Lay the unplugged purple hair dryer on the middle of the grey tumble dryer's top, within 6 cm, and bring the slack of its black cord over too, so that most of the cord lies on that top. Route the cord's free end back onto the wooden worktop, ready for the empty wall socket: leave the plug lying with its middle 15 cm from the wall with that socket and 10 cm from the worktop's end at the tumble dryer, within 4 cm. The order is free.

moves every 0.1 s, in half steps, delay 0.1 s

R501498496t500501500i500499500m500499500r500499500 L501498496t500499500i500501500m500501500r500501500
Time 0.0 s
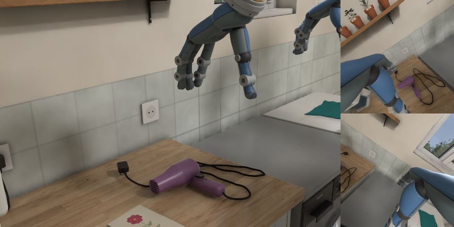C518 R633555574500600500432500573153t526483696i537667699m507668700r478668694e750428540 L531559480500600500568500427154t527517696i537333698m507332700r478331694e565448353

R488500493t500509502i500491501m500491500r500491500 L492498502500498500500t500491502i500509501m500509500r500509500
R472504483501500502500t500512502i500487501m500488500r500488500 L485498504502494499500t500488501i500513501m500512500r500512500
R445508468499500504500t500515501i500487500m500488500r500488500 L471498506504488499500t500485501i500513500m500512500r500512500
R416510449500500508500i500495500m500490500r500490500e406510492 L456496507508482498500t500488500i500512500m500512500r500512500
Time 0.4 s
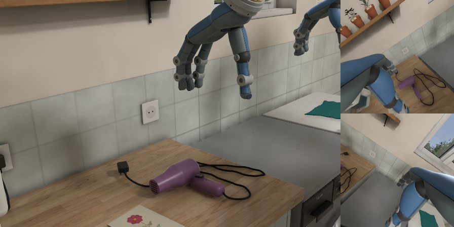C518 R630556573500600500432500573136t527494698i537655700m507657700r478658694e748428540 L529559481500600500569500428136t527506698i537345700m507343699r478342694e564448354

R393512440500500508500t500502499i500496500m500495500r500495500e388514489 L439496514510478497500t499488500i500512500m500512500r500512500
R380516431499500511500t500499500m500499500r500497500e375520485 L424496518512472499500t500488500i500513500m500512500r500512500
R370516427499500511500t500505500i500495500m500499500e369524480 L415496523514470498500t500488500i500512500m500512500r500512500
R368518426500500513500t500502500i500499500m500499500e370528477 L411494524514468498500t500490500i500505500m500512500r500512500
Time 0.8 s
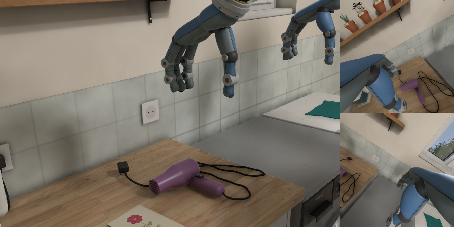C518 R614558565496600499432498574124t527499698i537649700m507651700r478650694e735429537 L520559484502600505577501436104t527490698i537362700m507358699r478358694e563449357

R368518426500502513500t500505500i500498500m500498500e370534477 L410492526516466497500t500497500i500505500m500505500r500505500
R368516426500502515500t500498500i500502500e374540474 L410492528515466500500t500498500i500504500m500505500r500505500
R368518426500500515500e378544473 L410492528515466500500t500497500
R368518426500500515500e381550472 L410492528515466500500t500501500i500501500m499500500r500502500
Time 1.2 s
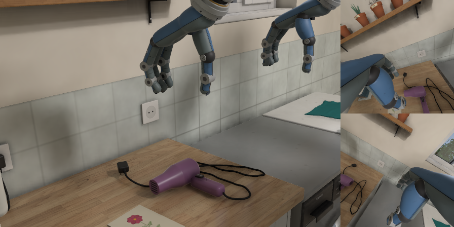C518 R593561554492600499433495574120t527502698i537648700m507649700r478650694e716432533 L506559489503599512587503451089t527483698i537369700m507368700r478368694e561450362

R368516426498500515500 L410492526515466500500t500494500i500505500m500502500
R369516428498500515500 L410492526515466500500t499500500i500501500m500501500
R369516428498500515500 L412492528515466500500t500493500i500503500m500503500e480526573
R369516430500500515500 L412492528515466500500t500501500i500498500m500499500e480528573
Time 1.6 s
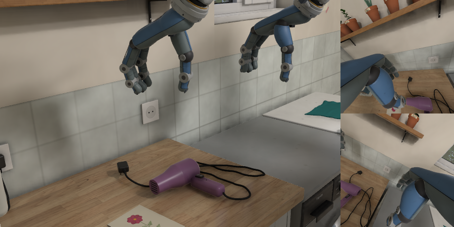C518 R572564543487599498434492575122t526501698i537649700m507649700r478650694e699437527 L492558493503598519594504467084t526480698i537372700m507370700r478369694e559452369

R370516427501500516500e391574463 L415492529515464500500t500501500m500499500e478532575
R371516429501500516500e395580462 L414494527515464502500m500499500
R369516430501500516500e396586459 L414494527515464502500
R369516430499500517500e398592457 L414494527515466502500
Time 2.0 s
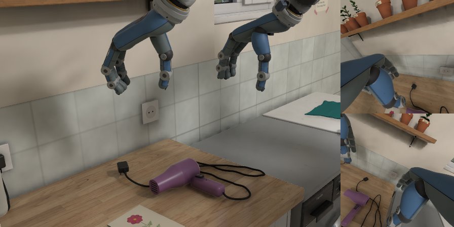C518 R552568533481598498435489575122t526501698i537649700m507649700r478650694e684446520 L478558498500597526599504485085t526480698i537370700m507369700r478369694e557455377

R369516428501500516500e402608470 L415492529515466500500
R369516428501502516500e406626484 L415492529515466500500
R369516428501502516500e410648497 L417494529515466500500
R370516432499502517500e411662495 L417494529515466500500
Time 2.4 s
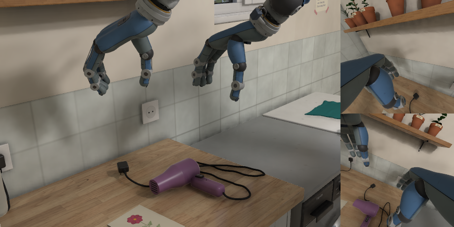C518 R531571522476597498435486575122t526501698i537649700m507649700r478650694e671458515 L464558503497595532600502503085t526480698i537370700m507369700r478369694e555460387

R375516435499502517500e417670487 L424492526513468500500
R382516439498500515500e419666465 L432492524513472500500
R399514448500500515500e431660462 L447494518509476504500
R421510457500500513500e445658470 L460492514507482504500
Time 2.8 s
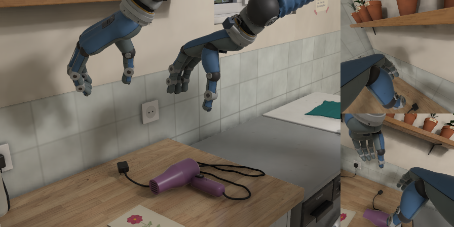C518 R510573511472596497437484576122t526501698i537649700m507649700r478650694e658480512 L451557507494593537598499519085t526480698i537370700m507369700r478369694e553466397

R449506475e463638486 L478494509506488505500
Re479604498 L491494505
R495502506500502508500
hold
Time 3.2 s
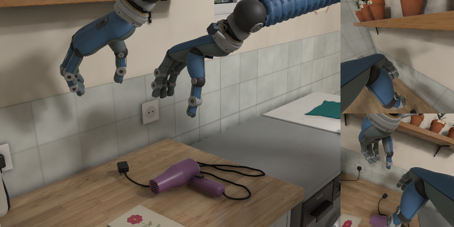C518 R501575506469595497437482576122t527501698i537649700m507649700r478650694e652497509 L447557509490591539597500525085t526480698i537370700m507369700r478369694e553468402

hold
L504496499
L504496499500500500500
R504500501 L504500499
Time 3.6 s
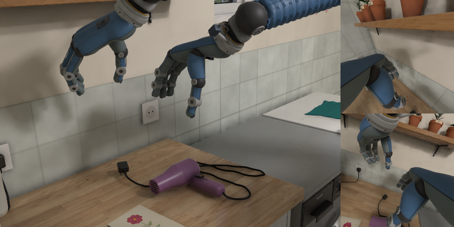C518 R501575507467594497438480576122t527501698i537649700m507649700r478650694e653499511 L446557509489591540597500525085t526480698i537370700m507369700r478369694e553468402

R506508500e491538484 L506508498e493544527
R506522500e491554484 L506522498e493558527
R506540500e491570484 L506540498e493574527
R506556498e489582482 L506556500e493584527
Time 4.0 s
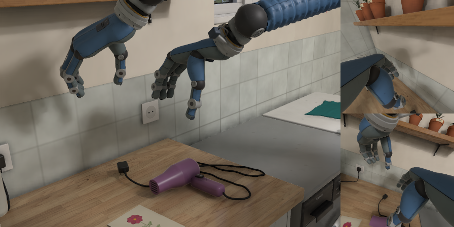C518 R501577507466594497438480576122t527501698i537649700m507649700r478650694e653500511 L446559509490591540597500525085t526480698i537370700m507369700r478369694e553470402

R504564499e489588482 L504562501e493588527
R506564498e489586484 L506562498e493588527
R506558498e491584484 L506558498e493588527
R508554500e492584486 L506554498e495588524
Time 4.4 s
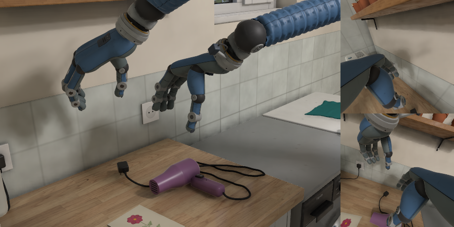C518 R500587507466594497438480576122t527501698i537649700m507649700r478650694e652509511 L446569509490591540597500525085t526480698i537370700m507369700r478369694e553478403

R508554500e491586484 L506554498e493590525
R506552500e491586484 L506552498e493590525
R506554498e491586484 L506552498e493590525
R504556499e491586482 L506556498e493590525
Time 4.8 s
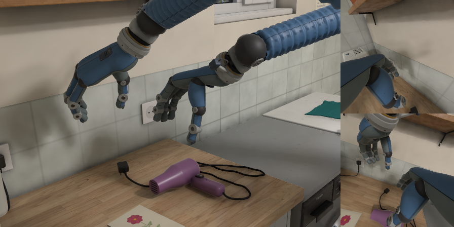C518 R501596507466594497438480576122t527501698i537649700m507649700r478650694e652518511 L446578509490591540597500525085t526480698i537370700m507369700r478369694e553487403

R506556498e491586484 L506554498e493590525
R506556500e491586484 L506556498e493590525
R506556500e492586486 L506556498e493590525
R506556498e492586486 L506556498e493590525
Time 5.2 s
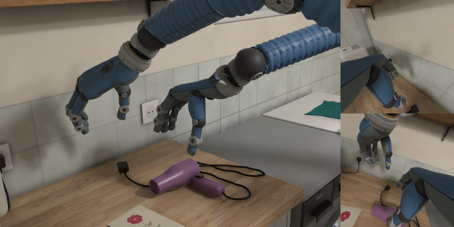C518 R501605507466594497438480576122t527501698i537649700m507649700r478650694e652527511 L446587509490591540597500525085t526480698i537370700m507369700r478369694e553496403

R506554498e491584484 L506552498e494588523
R506546498e492582486 L504544499e494586523
R506532498e492568486 L504530499e494574523
hold
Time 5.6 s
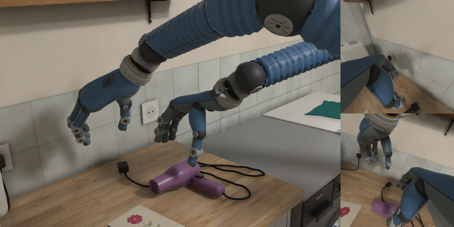C518 R501613507466594497438480576122t527501698i537649700m507649700r478650694e652536511 L446596509490591540597500525085t526480698i537370700m507369700r478369694e553505403

hold
hold
hold
hold
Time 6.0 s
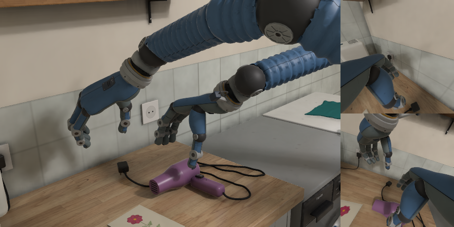C518 R501615507466594497438480576122t527501698i537649700m507649700r478650694e653539511 L446597509490591540597500525085t526480698i537370700m507369700r478369694e553508403

hold
hold
R507514502t500504500i500495500m500495500r500495500
R507532504
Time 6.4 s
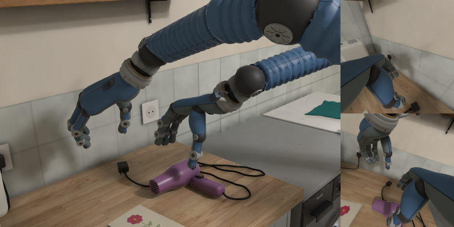C518 R501615507466594497438480576121t527501698i537649700m507649700r478650694e652539511 L446597509490591540597500525085t526480698i537370700m507369700r478369694e553509403

R508556506t500504500i500495500m500495500r500495500
R507570504501498502500t500504500i500495500m500495500r500495500
R507576502t500504500i500495500m500495500r500495500e490574493
R506574500t500504500i500495500m500495500r500495500e489580491
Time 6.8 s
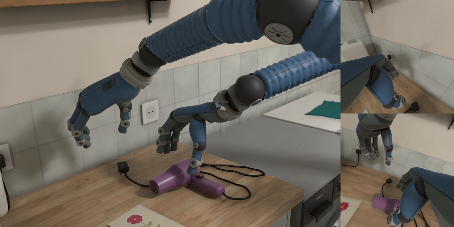C518 R501623508466594497438480576108t527507698i537641700m507641700r478642694e652542511 L446597509490591540597500525085t526480698i537370700m507369700r478369694e553509403

R506564500t500504500i500495500m500495500r500495500e491580490
R506554500t500504500i500495500m500495500r500495500e489572484
R508536500t500504500i500495500m500495500r500495500
Rt500504500i500495500m500495500r500495500
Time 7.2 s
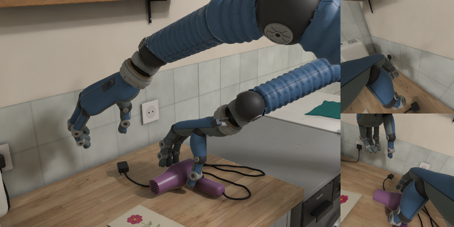C518 R501633508466594497437480575097t527511698i537635700m507635700r478636694e651550512 L446597509490591540597500525085t526480698i537370700m507369700r478369694e553509403

Rt500504500i500495500m500495500r500495500
Rt500504500i500495500m500495500r500495500
Rt500504500i500495500m500495500r500495500
Rt500505500i500495500m500495500r500495500
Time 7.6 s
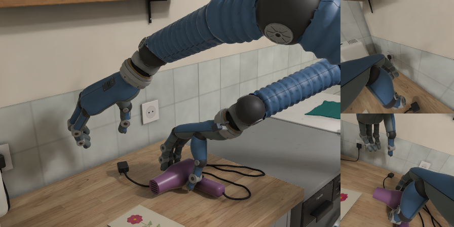C518 R501635508466594497437479575086t527516698i537628700m507628700r478629694e652552512 L446597509490591540597500525085t526480698i537370700m507369700r478369694e553509403

Rt500505500i500495500m500495500r500495500
Rt500505500i500495500m500495500r500495500
Rt500505500i500501500m499500500r500495500
Rt500505500i500498500m500499500r500499500
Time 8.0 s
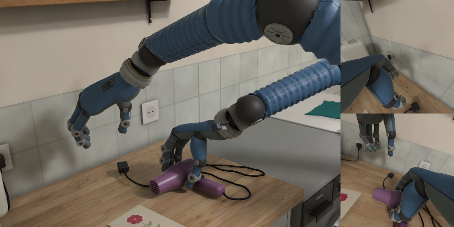C518 R501635508466594497437479575076t527521698i537623700m507623700r478623694e652552512 L446597509490591540597500525085t526480698i537370700m507369700r478369694e553509403

Rt501518498i500491499m500495499r500498500
Rt501529496i500483498m500491498r500496499
Rt501532495i500482497m500491498r500495499
Rt501534494i500480496m500488497
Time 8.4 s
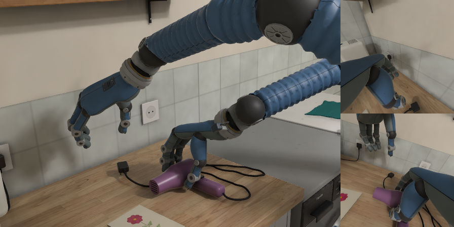C518 R501635508466594497437480575073t527523698i537622700m507622699r478623694e652552512 L446597509490591540597500525085t526480698i537370700m507369700r478369694e553509403

Ri500480497
Rm501489498
hold
hold
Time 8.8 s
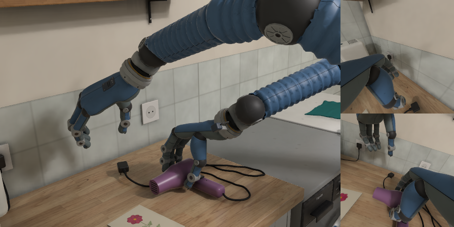C518 R501635508466594497437480575072t527523698i537621700m507621699r478622693e652552512 L446597509490591540597500525085t526480698i537370700m507369700r478369694e553509403

hold
hold
R508494498
R510492497
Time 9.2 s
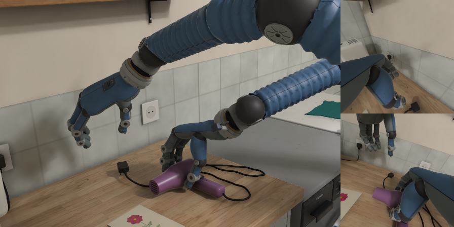C518 R501635508466594497437480575072t527523698i537621700m507621699r478622693e652552512 L446597509490591540597500525085t526480698i537370700m507369700r478369694e553509403

hold
hold
hold
hold
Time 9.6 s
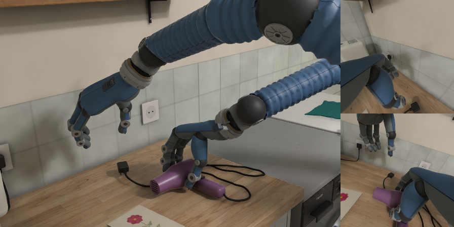C518 R502635508466594497438479575072t527523698i537621700m507621699r478622693e652552513 L446597509490591540597500525085t526480698i537370700m507369700r478369694e553509403

R511478503
R517458508
R529430514
R540410524e520458540
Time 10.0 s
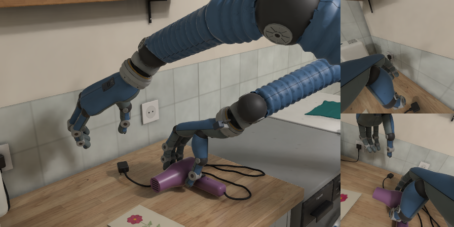C518 R502633508465594498438479575072t527523698i537621700m507621699r478622693e652550514 L446597509490591540597500525085t526480698i537370700m507369700r478369694e553509403

R556396536
R570394548
R584402559
R593414569e566444589 L506498500
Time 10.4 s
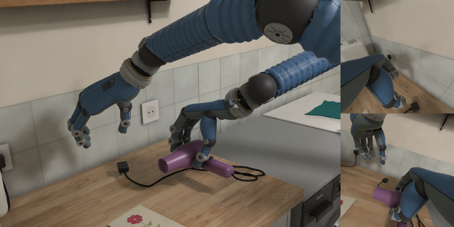C518 R510619513464593498438477575072t527523698i537621700m507621699r478622693e658539523 L446597509490591540597500525085t526480698i537370700m507369700r478369694e553508403

R600426573e573452591 L514508506
R604434578496500495500e576460590 L523522514
R605438580e579462585 L535542527
R605440580e582466580 L547558538
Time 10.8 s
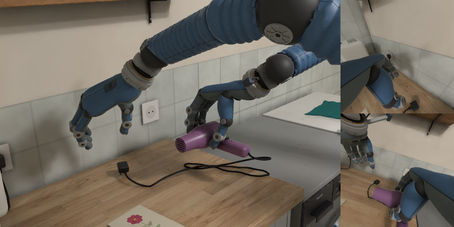C518 R524608524463593498438477575072t527523698i537621700m507621699r478622693e670528538 L448599510490591540597500525085t526480698i537370700m507369700r478369694e553509403

R599442575 L553568545
R591448569 L554570543
R575456555 L546558537
R557466539 L538542529
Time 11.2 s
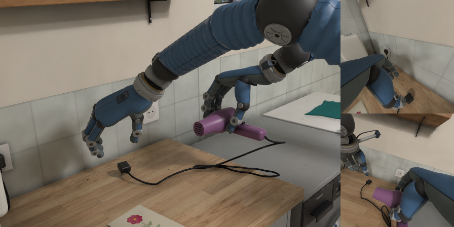C518 R538600535464593497438478575072t527523698i537621700m507621699r478622693e684521551 L455609517490591540597500525085t526480698i537370700m507369700r478369694e555510409

R536476525 L523526516
hold
R510492505
hold
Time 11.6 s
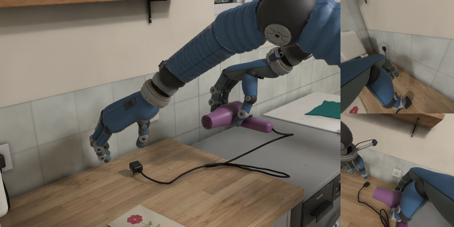C518 R544597539465594497438479575072t527523698i537621700m507621699r478622693e691518555 L458614520489591540597500525085t526480698i537370700m507369700r478369694e556511413

hold
hold
R506494498499500498500
hold
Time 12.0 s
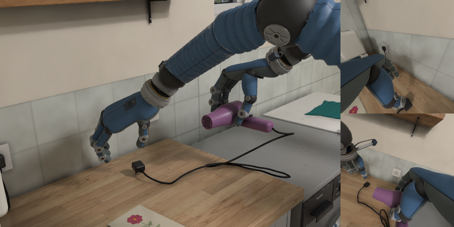C518 R544597540465594497438479576072t527523698i537621700m507621699r478622693e691517555 L458614520490591540597500525085t526480698i537370700m507369700r478369694e556511413

R504494499 L505494496
L507492496
L509490495
hold
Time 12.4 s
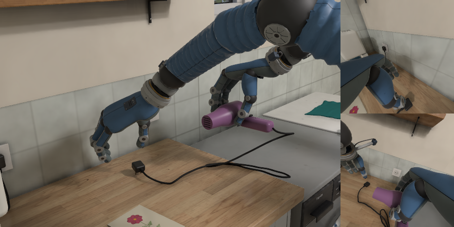C518 R544597539466594497438480576072t527523698i537621700m507621699r478622693e691517555 L458614520490591540597500525085t526480698i537370700m507369700r478369694e556511413

hold
hold
hold
L520500503498496501500t500495500i500505500m500506500r500506500
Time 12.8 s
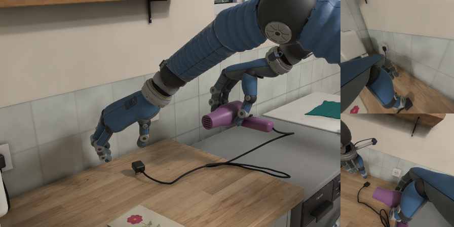C518 R544597539466594497438480576072t527523698i537621700m507621699r478622693e691517555 L459614519490591540597500525085t526480698i537370700m507369700r478369694e556510412

L539504505498492501500m500510500r500510500
L562512511498486501500t500495500i500505500m500505500r500505500e515508546
L573520516498482501500t500496500i500505500m500504500r500504500
L564534521498484501500t500496500i500505500
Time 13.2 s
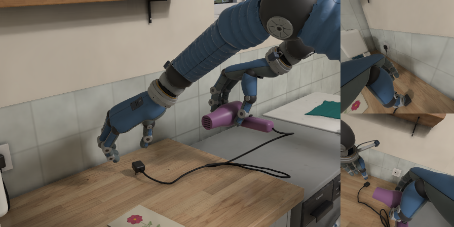C518 R544597539466594497438480576072t527523698i537621700m507621699r478622693e691517555 L463615520488591539596500529073t526475698i537376700m507377700r478376694e557509414

L545548524498488501500t500496500i500503500
L522558525t500494499i500503499m500502499
L505562526t500498500i501500500m500501500
L499562525i500499500
